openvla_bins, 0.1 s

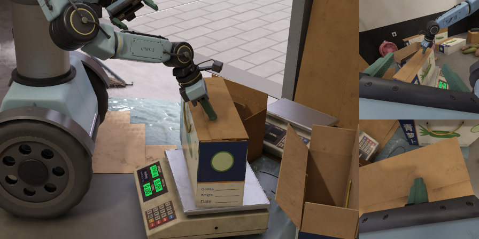R 91 -12 1677, 48 77 42, 5 45 -89, 0. L -127 -327 1908, 55 46 -70, -78 58 -23, 110. Camera 1109, 3 -89 -46

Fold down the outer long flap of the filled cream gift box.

127 125 126 128 128 128 1 128 128 128 128 128 128 255
